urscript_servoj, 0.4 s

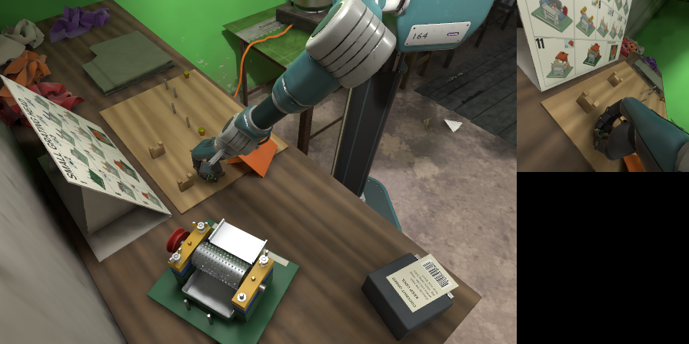R joints 104 17 139 112 -4 2 -76, 228 -532 824, 0 0 -100, -63 -77 0, 14, tips 15 32 124, 23 60 126, 6 61 126, -10 40 66, -22 39 59. Torso joints 717. Base. Camera 837 -440 1556, -64 4 -77, 8 100 -2
servoj([1.8082, 0.2884, 2.4195, 1.9559, -0.0685, 0.0268, -1.3235])
rq_move(218)
set_thumb([0.015, 0.032, 0.124])
set_index([0.023, 0.060, 0.126])
set_middle([0.006, 0.061, 0.126])
set_ring([-0.010, 0.040, 0.066])
set_little([-0.022, 0.039, 0.059])
set_torso([0.717])
set_base([0.000, 0.000, 0.0000])

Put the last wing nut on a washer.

rq_move(255)
set_thumb([0.015, 0.031, 0.124])
set_index([0.023, 0.051, 0.125])
set_middle([0.006, 0.059, 0.125])
set_little([-0.021, 0.040, 0.059])
